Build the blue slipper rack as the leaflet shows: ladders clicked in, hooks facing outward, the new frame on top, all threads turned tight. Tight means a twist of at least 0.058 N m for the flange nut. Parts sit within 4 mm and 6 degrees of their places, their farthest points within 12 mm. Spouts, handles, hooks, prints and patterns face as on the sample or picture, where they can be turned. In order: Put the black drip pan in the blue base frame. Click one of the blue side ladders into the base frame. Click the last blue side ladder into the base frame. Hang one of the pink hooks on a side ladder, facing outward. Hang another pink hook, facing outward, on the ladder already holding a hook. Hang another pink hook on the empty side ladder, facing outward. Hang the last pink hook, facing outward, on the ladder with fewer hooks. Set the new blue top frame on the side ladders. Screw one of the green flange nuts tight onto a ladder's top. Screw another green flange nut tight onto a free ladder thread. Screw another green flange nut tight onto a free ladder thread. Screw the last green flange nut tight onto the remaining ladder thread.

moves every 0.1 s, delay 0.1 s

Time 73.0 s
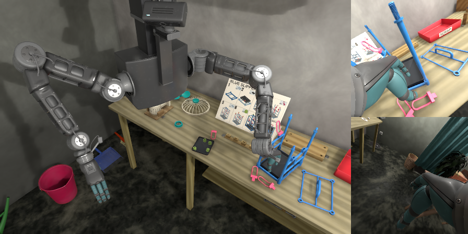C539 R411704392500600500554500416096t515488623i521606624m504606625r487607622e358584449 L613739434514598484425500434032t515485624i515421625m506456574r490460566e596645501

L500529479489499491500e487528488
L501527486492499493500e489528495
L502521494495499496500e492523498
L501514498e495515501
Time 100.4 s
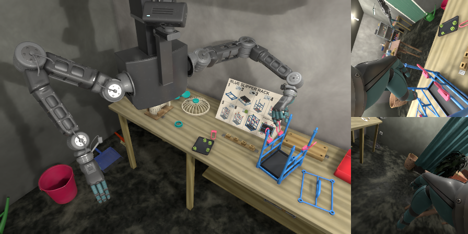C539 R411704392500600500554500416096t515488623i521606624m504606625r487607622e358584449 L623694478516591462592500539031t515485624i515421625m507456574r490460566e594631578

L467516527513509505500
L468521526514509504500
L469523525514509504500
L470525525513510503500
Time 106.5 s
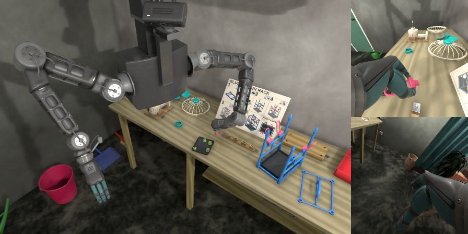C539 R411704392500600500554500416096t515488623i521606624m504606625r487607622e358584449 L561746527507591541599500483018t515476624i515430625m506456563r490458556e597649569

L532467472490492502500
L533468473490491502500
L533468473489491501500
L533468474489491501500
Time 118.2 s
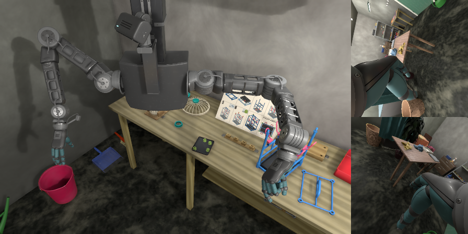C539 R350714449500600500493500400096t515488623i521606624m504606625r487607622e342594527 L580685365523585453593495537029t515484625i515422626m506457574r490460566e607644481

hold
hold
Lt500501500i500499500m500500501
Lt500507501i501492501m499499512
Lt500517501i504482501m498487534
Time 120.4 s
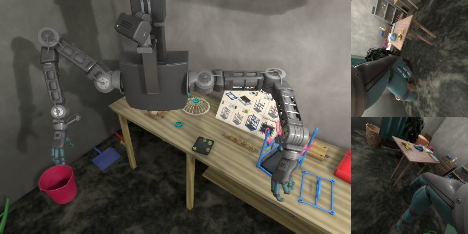C539 R350714449500600500493500400096t515488623i521606624m504606625r487607622e342594527 L595694374535588470577491563046t515484625i524423626m506423626r490460566e609638491

L525515512505482501500t500497500i500506500m500506500
L524513511505482501500t500496500m500503500
L523513511504482501500t500497499m500502499
L523513511504482501500t500491498i500505499m500505499r500500498
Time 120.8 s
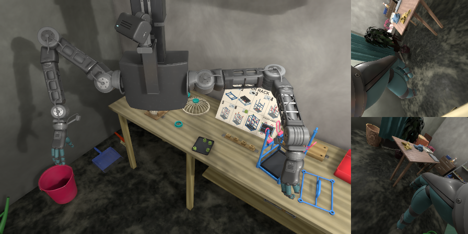C539 R350714449500600500493500400096t515488623i521606624m504606625r487607622e342594527 L606700380540591486558487581031t515477625i524431626m506431626r490460566e609636493

L523513510504482502500t500499500i500501500m501500500r500501500
L522513510504482502500i500499500m500499500r500500501
L522513510504482502500r500500501
L522513510504482503500m500499500
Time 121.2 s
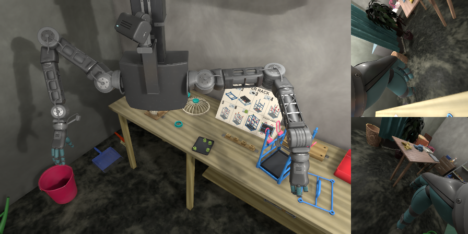C539 R350714449500600500493500400096t515488623i521606624m504606625r487607622e342594527 L616706386538592502534483592027t515474624i524432625m506432625r490460566e609636494

L521512510504483503500
L521512510503483503500
L521512509503482503500
L522512510503482503500
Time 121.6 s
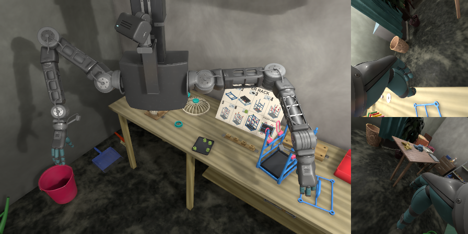C539 R350714449500600500493500400096t515488623i521606624m504606625r487607622e342594527 L625712391531594517510480597028t515475625i524431625m506432625r490460566e609637493

L523512510502482504500
L523512511502482504500
L522512511502482504500
L522512511502482504500
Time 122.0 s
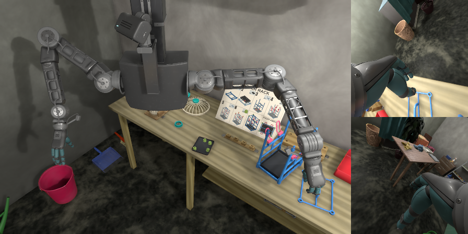C539 R350714449500600500493500400096t515488623i521606624m504606625r487607622e342594527 L634717396519595527484476596028t515475625i524431625m506432625r490460566e609638491

L523512511502482504500
L524512511501482504500
L524512512501483504500
L525512513501483504500
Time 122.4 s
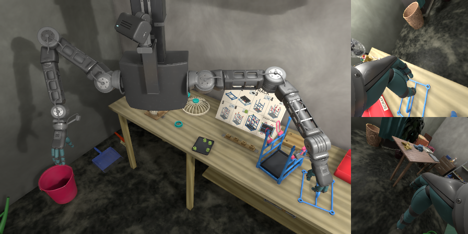C539 R350714449500600500493500400096t515488623i521606624m504606625r487607622e342594527 L643722402504595532461472588028t515475625i524431625m506432625r490460566e609640490

L525512513500482504500
L526512513500482504500
L527512514500482504500
L527513515499482505500
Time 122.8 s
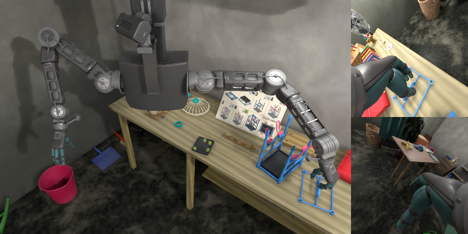C539 R350714449500600500493500400096t515488623i521606624m504606625r487607622e342594527 L654728408489594532441468574028t515475625i524431625m506432625r490460566e608643487

L527515516499482505500
L529517516499483504500
L528519516499484503500
L524521514498485503500
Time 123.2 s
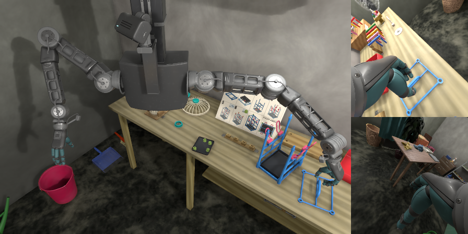C539 R350714449500600500493500400096t515488623i521606624m504606625r487607622e342594527 L665735415474593525426464557028t515475625i524431625m506432625r490460566e608649483

L519522511498487502500
L511519506499492501500
L505513503500496501500
L502507501
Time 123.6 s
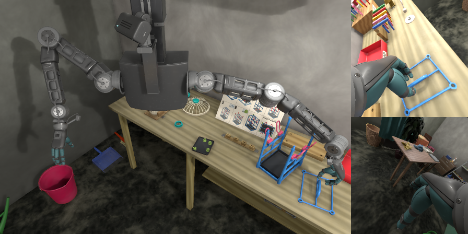C539 R350714449500600500493500400096t515488623i521606624m504606625r487607622e342594527 L671743419467593518419462545028t515475625i524431625m506432625r490460566e606656478

L501504500
hold
hold
hold
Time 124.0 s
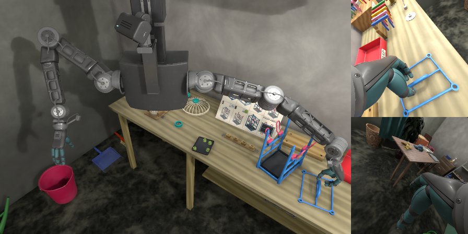C539 R350714449500600500493500400096t515488623i521606624m504606625r487607622e342594527 L672745419467593518419462544028t515475625i524431625m506432625r490460566e605657478

L500500500
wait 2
L499504499t500496500i500502500m500501500
L499508499t501491498i500504499m500503499r500500498
L499513499499500500500t500496499i500502500m500501500r499500500
L499516499t500492498i499504499m500504499r500500499
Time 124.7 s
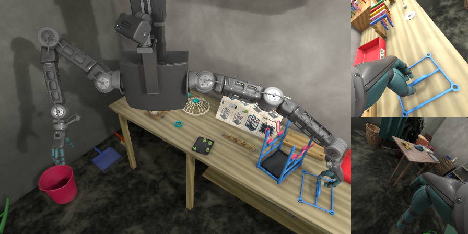C539 R350714449500600500493500400096t515488623i521606624m504606625r487607622e342594527 L671748419467593518419462545020t516469623i524434625m506434625r490460565e605659476

L499516499t500501500i499500500m500500501r500500501
L499514499t500495499i500503499m500503499r500500499
L500510500t500505502i501499501m500500501r500500501
L501506500
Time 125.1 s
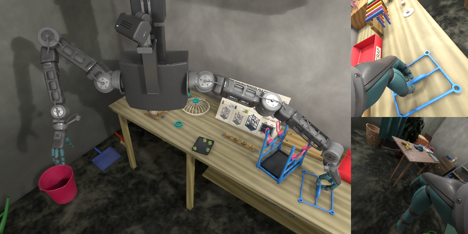C539 R350714449500600500493500400096t515488623i521606624m504606625r487607622e342594527 L671754419467593517419463545016t515466623i523436625m506436624r490460565e602664473

Lm500499501
Lt500502500
hold
L500500500
Lt500495500i500506500m500505500
hold
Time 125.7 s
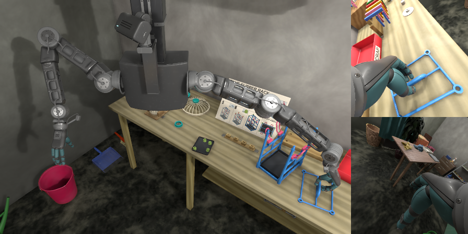C539 R350714449500600500493500400096t515488623i521606624m504606625r487607622e342594527 L671755419467593517419463545021t515471624i524435626m506435625r490460566e602665472

Lt500495500i500507500m500506500
Lt500495500i500507500m500506500
Lt500496500i500507500m500506500
Lt500499499i499503499m500501499
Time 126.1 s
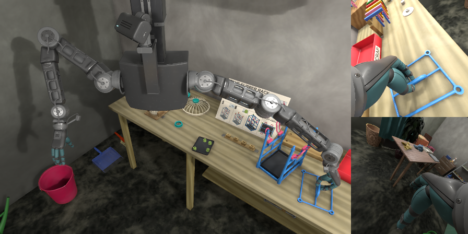C539 R350714449500600500493500400096t515488623i521606624m504606625r487607622e342594527 L671755419467593517419463545009t515466625i524443626m507442626r490460566e602665472

Lt500492497i499504498m500503498r500500499
Lt501484495i498506497m499505497r500500497
Lt502481493i498509496m499508496
Lt502482494r500500497
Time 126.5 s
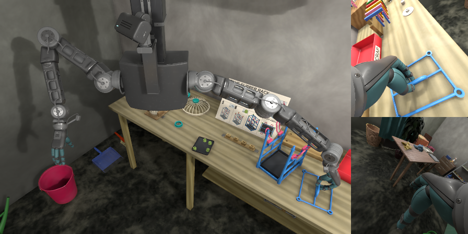C539 R350714449500600500493500400096t515488623i521606624m504606625r487607622e342594527 L671755419467593517419463545007t515465624i524444626m506443625r490460564e602665472

Lr500500497
hold
Lr500500497
L500499500
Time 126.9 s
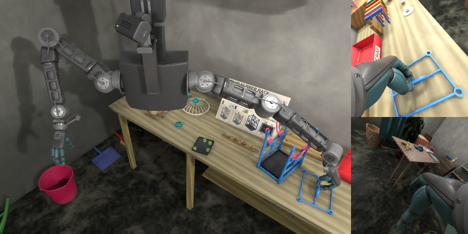C539 R350714449500600500493500400096t515488623i521606624m504606625r487607622e342594527 L671755419467593517419463545007t515465624i524444625m506443625r490460561e602665472

L500495500r500499497
L501489500
L501479500500501500500
L500470498t503483494r500499498
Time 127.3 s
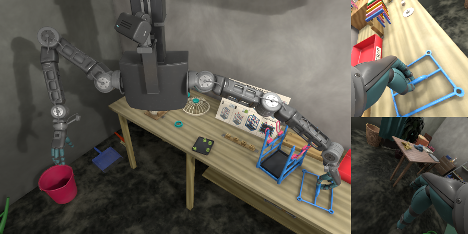C539 R350714449500600500493500400096t515488623i521606624m504606625r487607622e342594527 L671751419467593518419463545007t515465624i524444625m506443625r490459558e604661475

L501460498500502500500
L501453497500504501500
L501449497500505501500
L500448497500505500500
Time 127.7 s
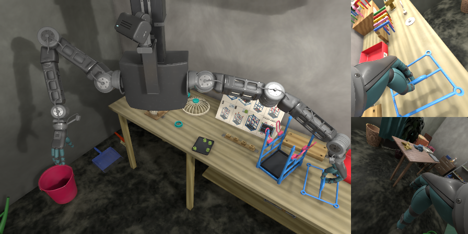C539 R350714449500600500493500400096t515488623i521606624m504606625r487607622e342594527 L672733418468593519421463548007t515465624i524444625m506443625r490458556e607650482

L499447497500505500500
L498447497500505501500
L497448498500506501500
L496448500501506500500
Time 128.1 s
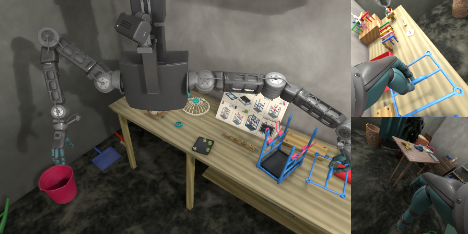C539 R350714449500600500493500400096t515488623i521606624m504606625r487607622e342594527 L671710416469593521425463555007t515465624i524444625m506443625r490458556e608642487

L495448502501506500500
L492449505500506501500
L486452511500506501500
L480457517500507500500e500480531
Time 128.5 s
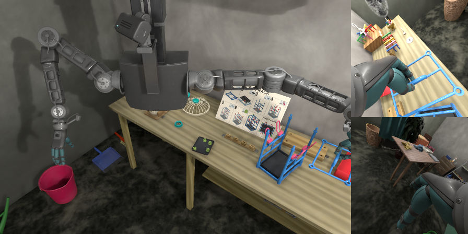C539 R350714449500600500493500400096t515488623i521606624m504606625r487607622e342594527 L668688418472593524430463561007t515465624i524444625m506443625r490458556e608635493

L473470526500507500500e498475542
L468484534500506500500
L467495540501506501500
L468500543500506501500
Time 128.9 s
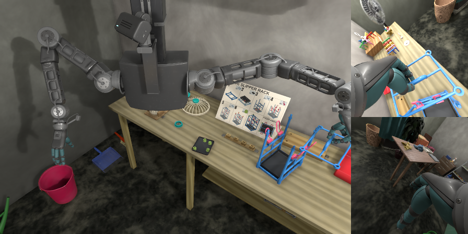C539 R350714449500600500493500400096t515488623i521606624m504606625r487607622e342594527 L656676430476593527436463568007t515465624i524444625m506443625r490458556e605624514

L470499544500505501500
L473496545500505501500
L478493542500504501500
L481494539500503501500
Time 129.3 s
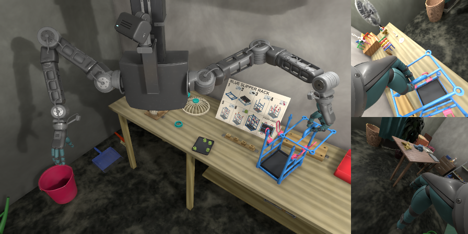C539 R350714449500600500493500400096t515488623i521606624m504606625r487607622e342594527 L643675449478593529442463573007t515465624i524444625m506443625r490458556e596618534

L486500532501503501500
L490506523
L495509512500501501500
L499509505
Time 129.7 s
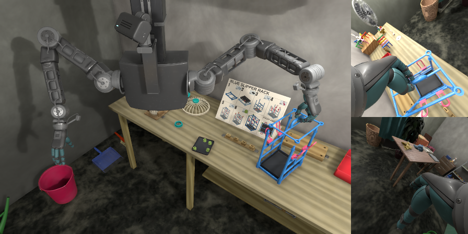C539 R350714449500600500493500400096t515488623i521606624m504606625r487607622e342594527 L637676461478593530445463574007t515465624i524444625m506443625r490458556e590617543

L500506501
L501502500
L501501499
L500501500
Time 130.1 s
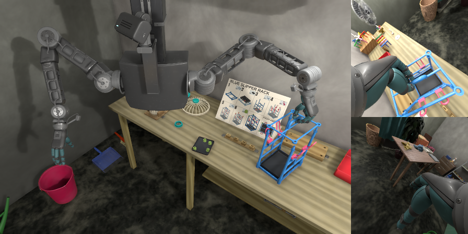C539 R350714449500600500493500400096t515488623i521606624m504606625r487607622e342594527 L637678461478593530445463575007t515465624i524444625m506443625r490458556e590618543

hold
L500500500
hold
hold
hold
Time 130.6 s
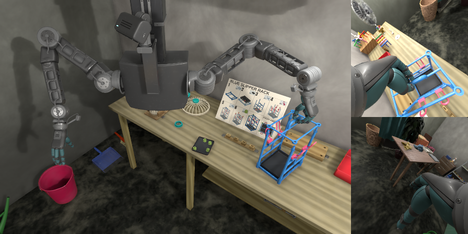C539 R350714449500600500493500400096t515488623i521606624m504606625r487607622e342594527 L637678461478593530445463575007t515465624i524444625m506443625r490458556e590618543

L500505498500499500500
L500509497500497499500
L500509498
L500506499
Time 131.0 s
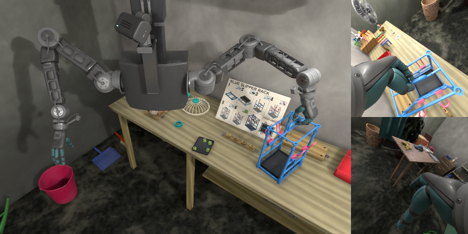C539 R350714449500600500493500400096t515488623i521606624m504606625r487607622e342594527 L637681461478593530443463573007t515465624i524444625m506443625r490458556e590618543

L500504499
L500504500
L500505500
L500505500
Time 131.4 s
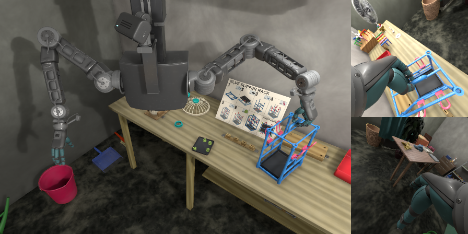C539 R350714449500600500493500400096t515488623i521606624m504606625r487607622e342594527 L637683460478593530443463573007t515465624i524444625m506443625r490458556e590618543

L500503500
hold
hold
L500502500
L500505500
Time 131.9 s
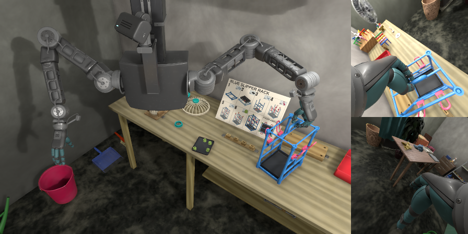C539 R350714449500600500493500400096t515488623i521606624m504606625r487607622e342594527 L637684460478593530443463573007t515465624i524444625m506443625r490458556e590618543

L500507500
L500507500
L500505500
L501504500
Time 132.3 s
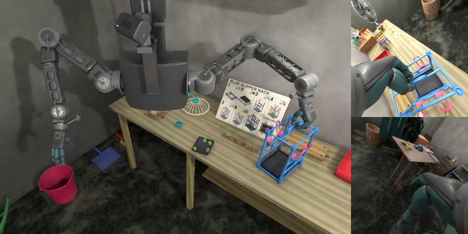C539 R350714449500600500493500400096t515488623i521606624m504606625r487607622e342594527 L637687460478593530443463573007t515465624i524444625m506443625r490458556e591619542

hold
hold
hold
Lt501491497i499505498m500504498
Lt501500500i500501500m500501500
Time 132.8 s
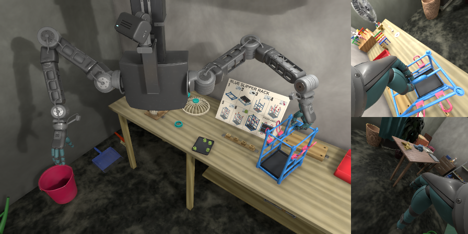C539 R350714449500600500493500400096t515488623i521606624m504606625r487607622e342594527 L637687460478593530443463573008t515466624i524443626m506443625r490458556e591619542

Lt500502500i500498500m500498500
Lt500504500i500496500m500496500
Lt500508500i500489500m500490500r500501502
Lm500492500r500501505
Lt500504500i500494500r500502506
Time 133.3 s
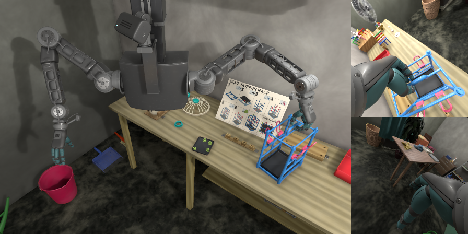C539 R350714449500600500493500400096t515488623i521606624m504606625r487607622e342594527 L637687460478593530443463573024t515473624i524434626m506434625r490459558e591619542

Lr500501506
Lr500500505
hold
Lr500500502
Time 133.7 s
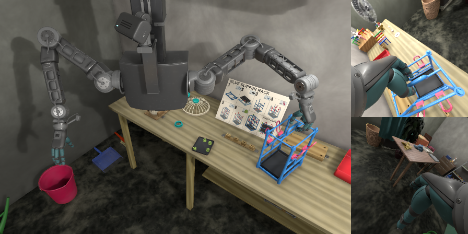C539 R350714449500600500493500400096t515488623i521606624m504606625r487607622e342594527 L637687460478593530443463573027t515474624i524433626m506433625r490460565e591619542

L500499500
L500497500
L501492499
L501487497500499500500
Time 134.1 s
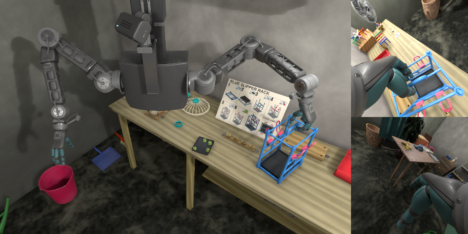C539 R350714449500600500493500400096t515488623i521606624m504606625r487607622e342594527 L637686460478593530443463573027t515474624i524433626m506433625r490460566e591619542

L502482496500497500500
L502483494499492499500
L501489490498487499500
L499495487498484498500
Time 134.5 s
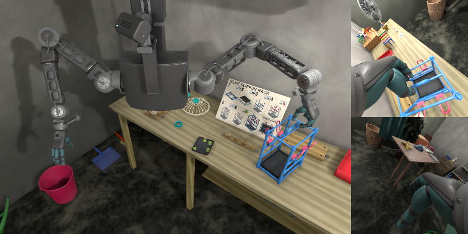C539 R350714449500600500493500400096t515488623i521606624m504606625r487607622e342594527 L638679457476594526434465567027t515474624i524432626m506433625r490460566e591616541

L498498487498482497500
L498500488498482497500
L497502489497482497500
L497502489497482497500
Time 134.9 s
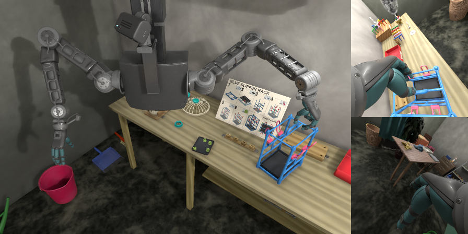C539 R350714449500600500493500400096t515488623i521606624m504606625r487607622e342594527 L637679452474595516417470547027t515474624i524432626m506433625r490460566e591612538

L496503490498482497500
L495503491499482497500
L494502492499482497500
L493500494499482497500
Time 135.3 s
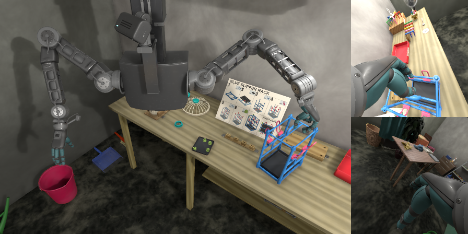C539 R350714449500600500493500400096t515488623i521606624m504606625r487607622e342594527 L635680447475597507406474524027t515474624i524432626m506433625r490460566e592609534

L491499498499482497500
L490498502499482497500
L491497504499482496500
L492496506500482496500
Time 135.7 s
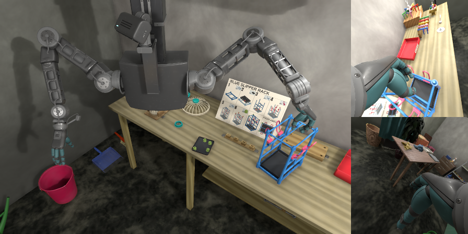C539 R350714449500600500493500400096t515488623i521606624m504606625r487607622e342594527 L631680447479598500402479498027t515474624i524432626m506433625r490460566e590605532

L492496507500482497500
L493496507500482497500e500499499
L493497508501482497500e504507500
L493497508501482497500e504507499
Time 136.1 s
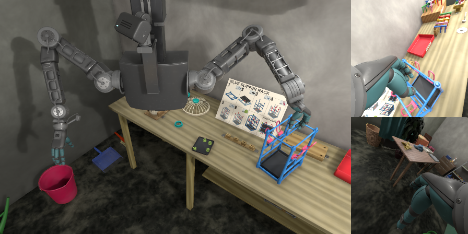C539 R350714449500600500493500400096t515488623i521606624m504606625r487607622e342594527 L628678450485599496406484471027t515474624i524432626m506433625r490460566e590604532

L494497509501482497500e502501497
L494497509501482497500
L493498509502482497500
L494498509502482498500
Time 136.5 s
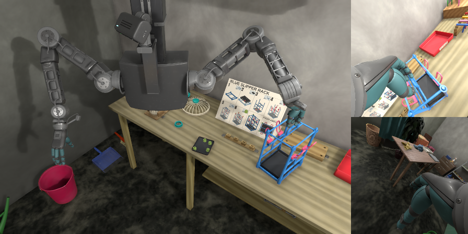C539 R350714449500600500493500400096t515488623i521606624m504606625r487607622e342594527 L625677454491599494417489446027t515474624i524432626m506433625r490460566e591603530

L494498509502482498500
L494498510502482497500
L494499511502482497500
L495500511502482498500
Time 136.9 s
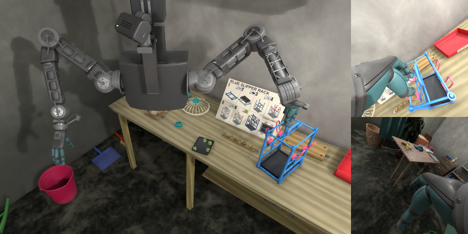C539 R350714449500600500493500400096t515488623i521606624m504606625r487607622e342594527 L623676458496600495434494425027t515474624i524432626m506433625r490460566e591601527

L495501512503482498500e499494493
L495501512503483498500e496490492
L496502512502485499500
L497502510502488499500
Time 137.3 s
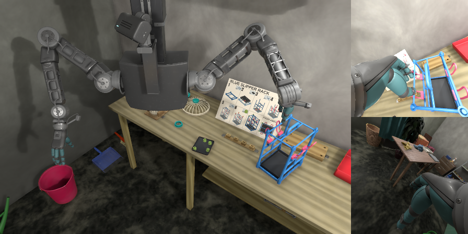C539 R350714449500600500493500400096t515488623i521606624m504606625r487607622e342594527 L621677464500600499455499411027t515474624i524432626m506433625r490460566e590598524

L498502507502492500500
L498502504501496500500
L499501502
L500500501
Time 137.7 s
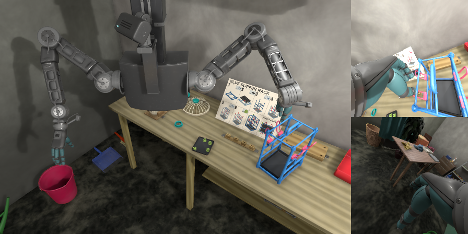C539 R350714449500600500493500400096t515488623i521606624m504606625r487607622e342594527 L620677466500600500462500407027t515474624i524432626m506433625r490460566e590598524

hold
hold
R500498500 L500498500
R500492500e500492500 L500492500e501493500
R500485500e499485500 L500484500e501484500
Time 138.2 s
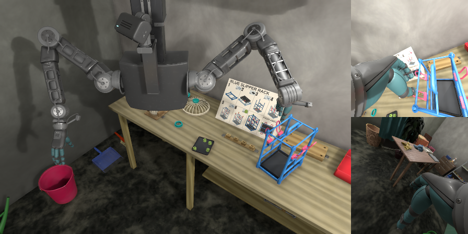C539 R350712449500600500493500400096t515488623i521606624m504606625r487607622e342593527 L620676466500600500462500407027t515474624i524432626m506433625r490460566e590597524

R500478500e500479500 L500478499e500479500
R500474500e504474501 L500474500e499478501
R500474500e504475501 L500475500e499478501
R501479500e500479500 L500479500e500479500
